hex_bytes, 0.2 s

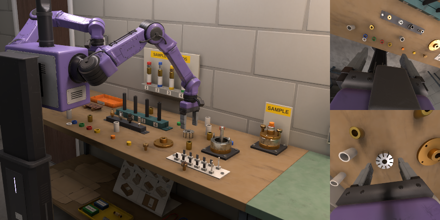R 132 579 1623, 0 100 -1, -74 0 -68, 72. L -333 339 1758, 0 100 0, 85 0 -53, 94. Base. Camera 646, 1 30 95, 100 -2 0

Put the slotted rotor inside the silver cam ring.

8008008008008008003B4800800800800800800000800800800
